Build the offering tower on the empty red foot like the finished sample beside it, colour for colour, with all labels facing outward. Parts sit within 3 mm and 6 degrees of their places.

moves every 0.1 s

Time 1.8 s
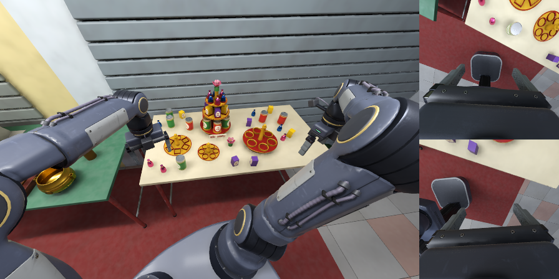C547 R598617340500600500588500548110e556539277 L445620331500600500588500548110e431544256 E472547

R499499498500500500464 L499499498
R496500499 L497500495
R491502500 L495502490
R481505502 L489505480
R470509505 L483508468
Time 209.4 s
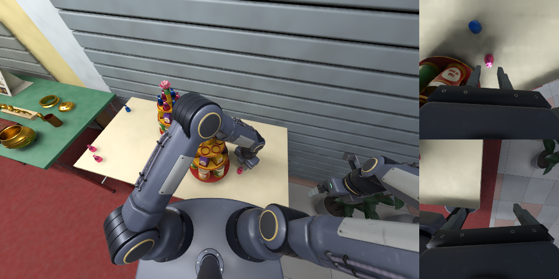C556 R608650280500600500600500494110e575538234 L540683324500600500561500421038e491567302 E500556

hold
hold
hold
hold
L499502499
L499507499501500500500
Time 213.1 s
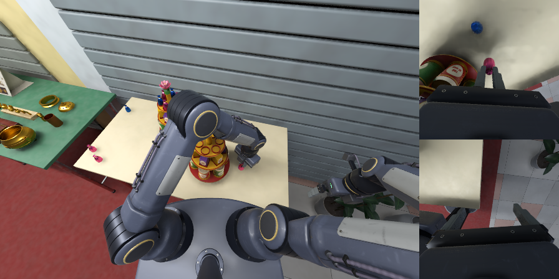C556 R608650280500600500600500494110e575538234 L540677324500600500561500421015e489563301 E500556

L495475501499500500500
L491465502
L486456505
L482451507
L480450508
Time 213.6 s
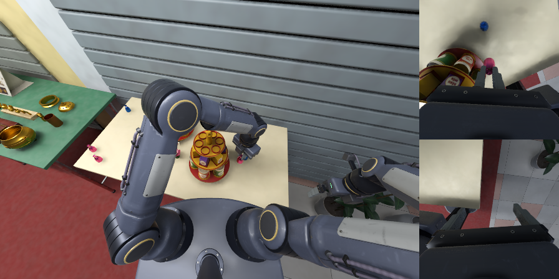C556 R608650280500600500600500494110e575538234 L536661326500600500561500421015e478554297 E500556

L478450508
L479451508
L479451509
L477453509
L474459509
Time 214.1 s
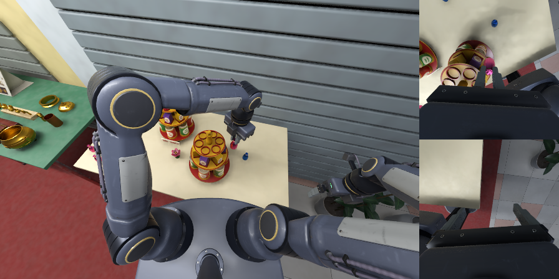C556 R608650280500600500600500494110e575538234 L523632332500600500561500421015e463544291 E500556

L470470510
L467484510
L472498508
L482510505
L492515502
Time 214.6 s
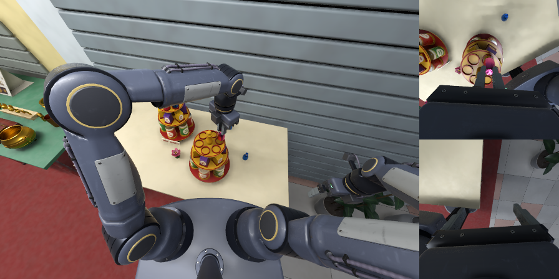C556 R608650280500600500600500494110e575538234 L510626336500600499561499421015e453542288 E500556

L497515500
L499513499
L499511499
hold
L499501499
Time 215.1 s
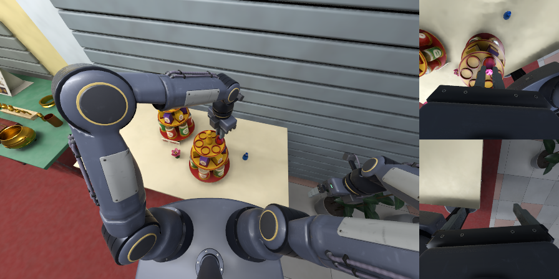C556 R608650280500600500600500494110e575538234 L509632337500600499562500421015e454543290 E500556

hold
hold
L499499499500500500511
hold
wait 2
L499496499
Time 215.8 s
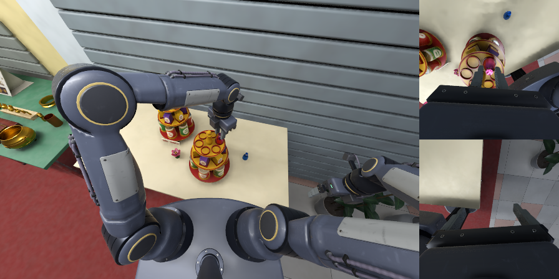C556 R608650280500600500600500494110e575538234 L509632337500600499562500421026e454543290 E500556

L499491499
L497482499501500499500
L492471501
L482469503501500500512
L470474506
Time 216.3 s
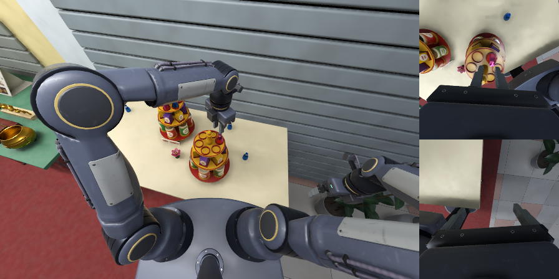C556 R608650280500600500600500494110e575538234 L505622338500600500562500421026e450541286 E500556

L459484509
L451496510
L446504510500497500500
L446510509500492500500
L447514508500488500500
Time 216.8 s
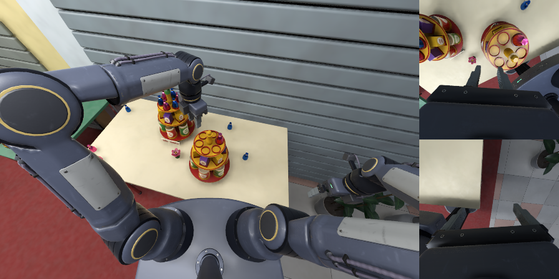C556 R608650280500600500600500494110e575538234 L480620343501600501566500425038e437539281 E500556

L448516507500487500500
L448518505500487500500
L449518503500488501500
L449519500500488501500
L448519498500487500500
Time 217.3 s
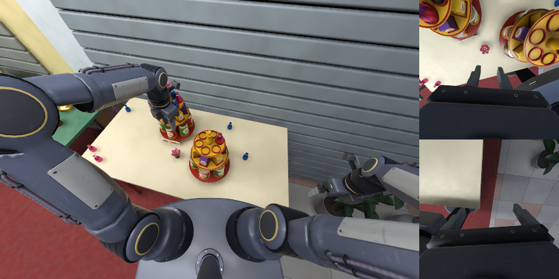C556 R608650280500600500600500494110e575538234 L455629345500600500580500440038e429539277 E500556

L450519496500487500500
L449520494500487500500
L451520493501488500500
L450521493501487501500
L449521493500487501500
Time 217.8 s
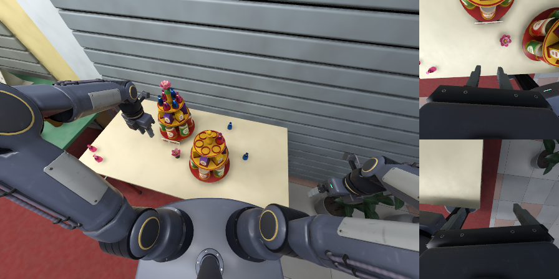C556 R608650280500600500600500494110e575538234 L428640343501600501592500461038e423541276 E500556

L450521494500488500500
L451521496500488500500
L451522496500487500500
L451522497500487501500
L450522498500488501500
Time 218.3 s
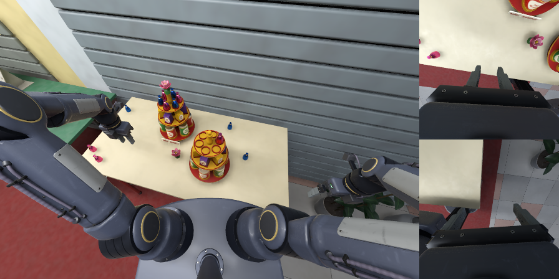C556 R608650280500600500600500494110e575538234 L399653340500600500599500486038e417545282 E500556

L451522499500488500500
L450523498501487500500
L450523499501487500500
L452521500500488501500
L451522499500489501500
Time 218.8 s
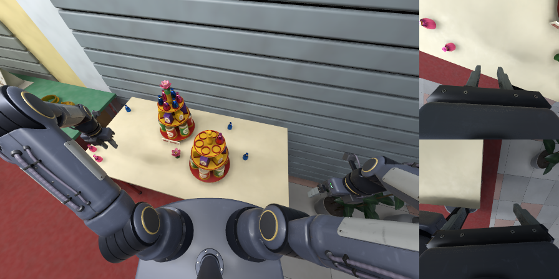C556 R608650280500600500600500494110e575538234 L372666340500600500600500510038e407556291 E500556

L451523500500491500500
L452523500501494500500
L452523500
L454522500
L459520501
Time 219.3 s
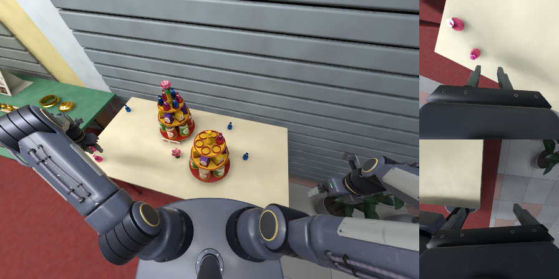C556 R609650280500600500600500494110e576538234 L348677340500600501598500519038e393574297 E500556

L469516500
L481511500
L490506499500500501500
hold
L500499499
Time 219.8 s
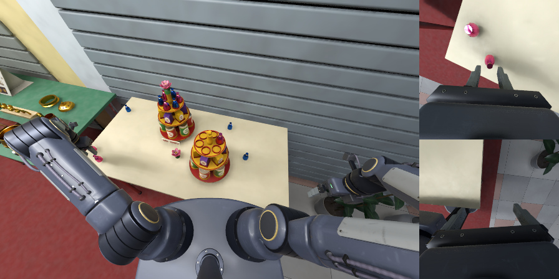C556 R609650280500600500600500494110e576538234 L336684340500600500598500519038e388584298 E500556

hold
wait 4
L502498499
hold
hold
hold
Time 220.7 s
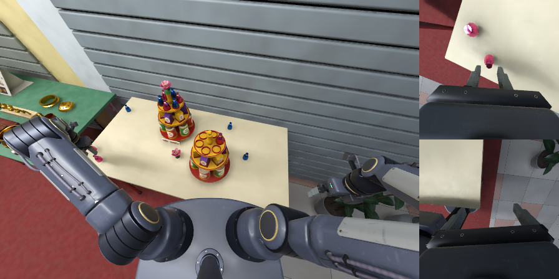C556 R609650280500600500600500494110e576538234 L336684340500600500598500519038e389584298 E500556

L500503500
L500507500
L501512499
L501515499
L501514499500500499500
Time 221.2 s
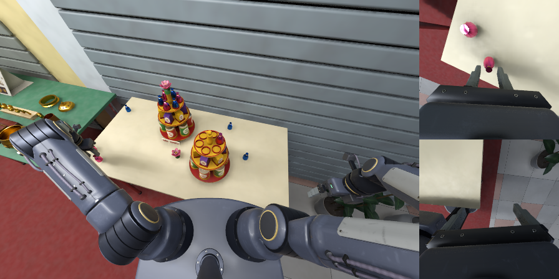C556 R609650280500600500600500494110e576538234 L337689340500600500598500519038e388587299 E500556

L500509499
L500504499500500500500
hold
hold
L501499499500500500476
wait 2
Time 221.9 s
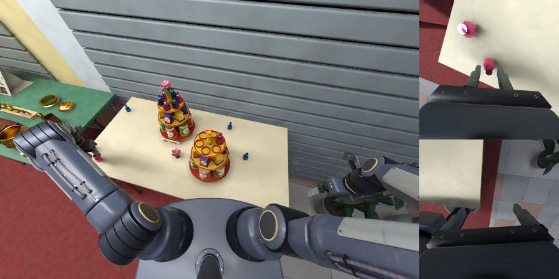C556 R609650280500600500600500494110e576538234 L336692340500600500598500519038e387589300 E500556

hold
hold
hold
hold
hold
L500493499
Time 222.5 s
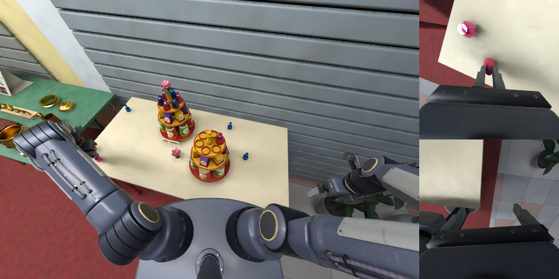C556 R609650280500600500600500494110e576538234 L337692340501600500598499519015e387589299 E500556

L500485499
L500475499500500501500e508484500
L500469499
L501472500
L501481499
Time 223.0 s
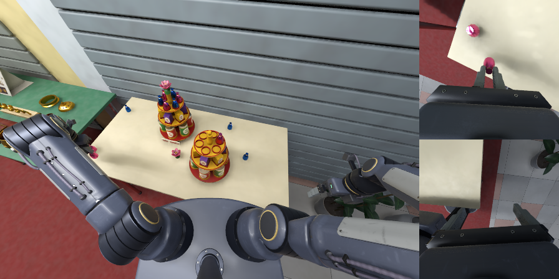C556 R608650280500600500600500494110e575538234 L336679340500600500598500519016e390582299 E500556

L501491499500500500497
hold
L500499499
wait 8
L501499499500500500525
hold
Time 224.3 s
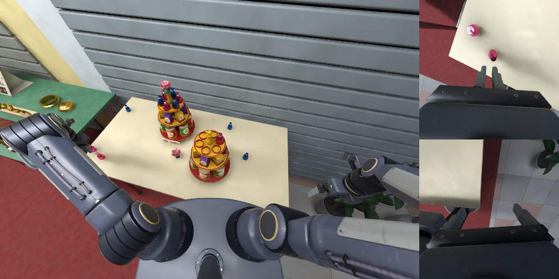C556 R609650280500600500600500494110e576538234 L336678340500600500598500519013e390581298 E500556

hold
hold
hold
hold
L501498500
L502496503
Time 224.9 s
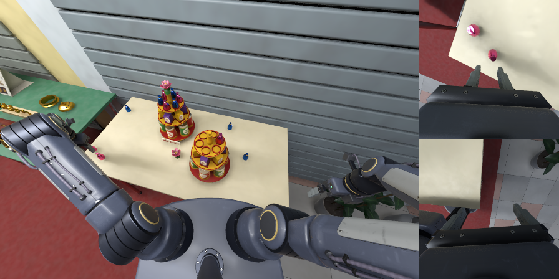C556 R609650280500600500600500494110e576538234 L337678340500600500598500519038e390581298 E500556

L504500506
L506511508
L505521506
L503527503
L501526500
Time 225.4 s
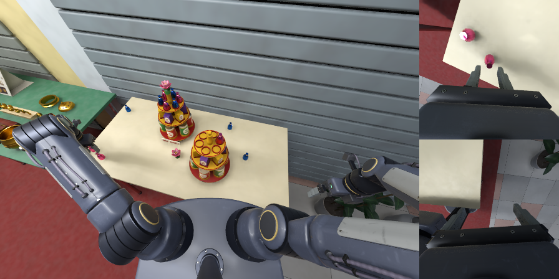C556 R609650280500600500600500494110e576538234 L338686344500600500598500519038e390586301 E500556

L500520499
L501511499
hold
L500500499
L500499499500500500474
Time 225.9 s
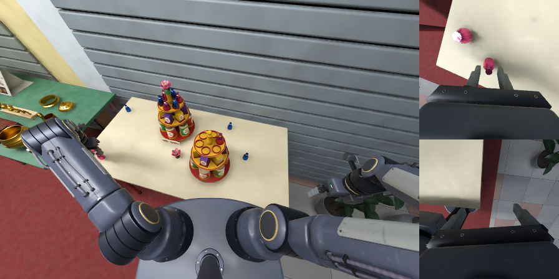C556 R609650280500600500600500494110e576538234 L338692344500600500598500519038e389590302 E500556

hold
hold
hold
hold
hold
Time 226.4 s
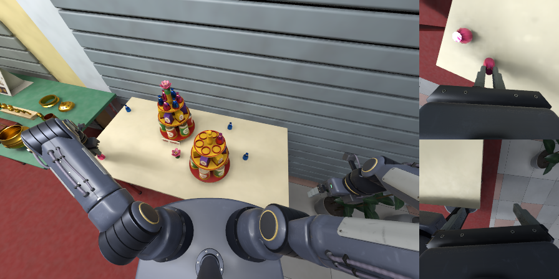C556 R609650280500600500600500494110e576538234 L338692344500600500598500519015e389590302 E500556

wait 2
L500493499
L500485499
L501475499501500499500
L502470499
L501473499
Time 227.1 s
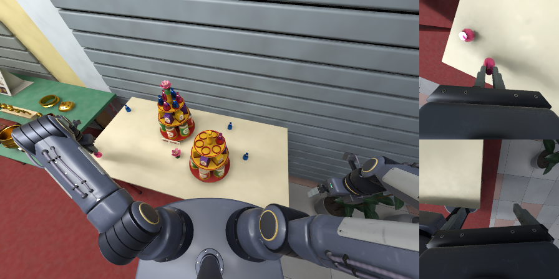C556 R609650280500600500600500494110e576538234 L339683344501600501598499519015e390584300 E500556

L501481499
L500490499
hold
hold
hold
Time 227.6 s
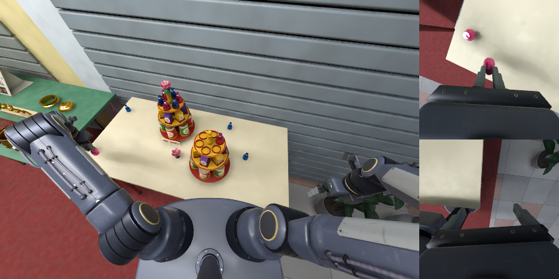C556 R609650280500600500600500494110e576538234 L338678344501600501598499519015e391581299 E500556

L503494499
L508487499
L519480499499500501500
L531475498
L542473499
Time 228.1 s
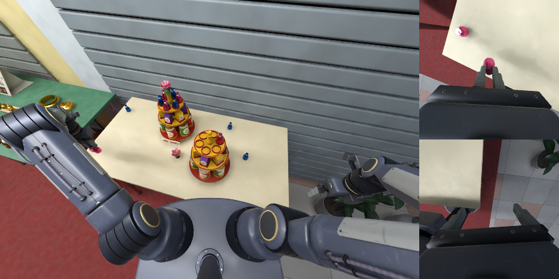C556 R609650280500600500600500494110e576538234 L346671343500600500598500519015e396572298 E500556

L549474498
L551476498
L553477498
L553478498
L553479498
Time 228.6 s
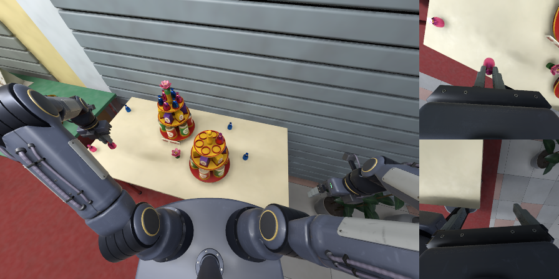C556 R608650280500600500600500494110e575538234 L376657343500600500598501519015e410554291 E500556

L553480498
L552481498
L553480498
L552481498
L553482498
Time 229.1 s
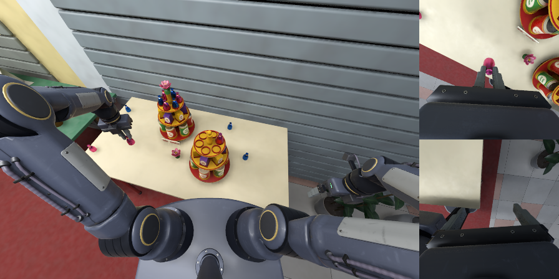C556 R608650280500600500600500494110e575538235 L402648343500600500598501519015e421544282 E500556

L553483499
L553483499
L553483499
L553484499
L553484498
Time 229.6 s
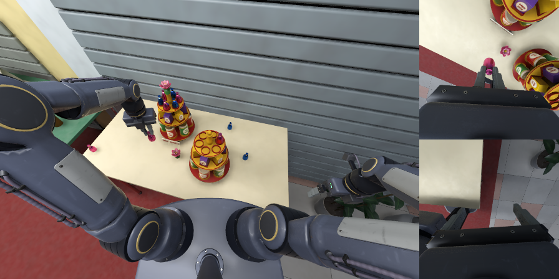C556 R608650280500600500600500494110e575538234 L433638343499600500598501519015e428539277 E500556

L555483498
L554484499
L554485499
L554485499
L553486498
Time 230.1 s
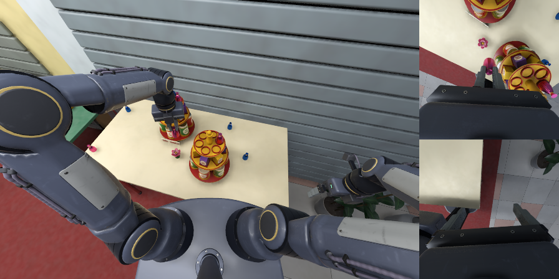C556 R608650280500600500600500494110e575538234 L460631343499600499598501519015e436538277 E500556

L553487499
L553488499e526500507
L551490499
L542495499
L529501498
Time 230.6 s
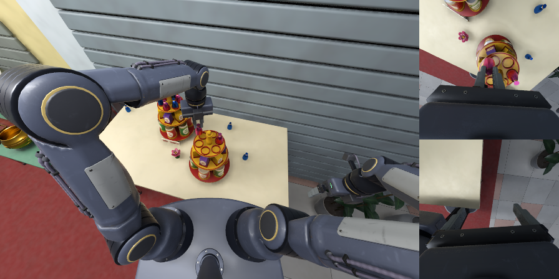C556 R608651280500600500600500494110e575538235 L486626344499600499598501519015e448539282 E500556

L516507498
L504512499
L499514499
L498511500
L498506499
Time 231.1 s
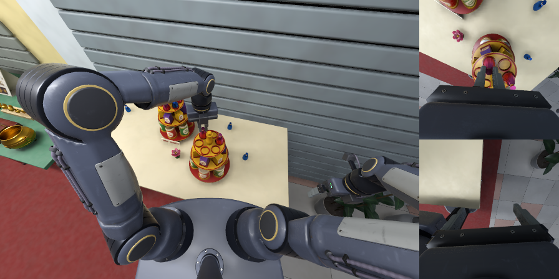C556 R608651280500600500600500494110e575538235 L491632344500600499598500519015e452540285 E500556

L499502499
hold
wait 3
L498499499
hold
L498500498
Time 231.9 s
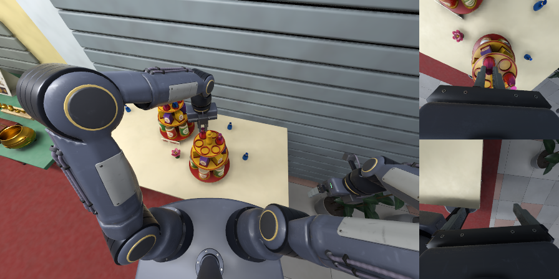C556 R608651280500600500600500494110e575538235 L491632344500600499598500519015e451540285 E500556

hold
hold
hold
L499499499500500500511
hold
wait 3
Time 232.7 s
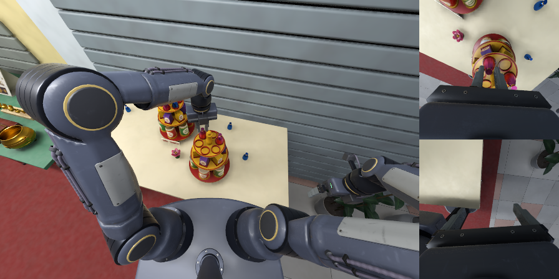C556 R608651280500600500600500494110e575538235 L490632343500600499598500519026e451540285 E500556

hold
L499496499
L499490499501500500500
L504485500
L513481502
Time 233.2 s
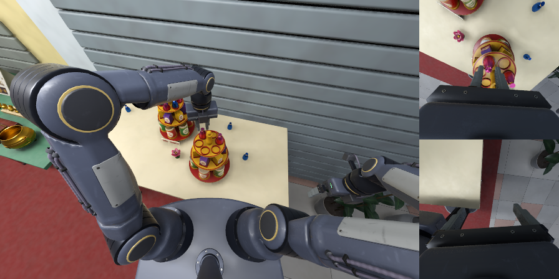C556 R608651280500600500600500494110e575538235 L491630343500600500598500519026e451539283 E500556

L526487505500504500512
L539498508500509500500
L545512508500512500500
L548523507500514500500
L545531505501515499500
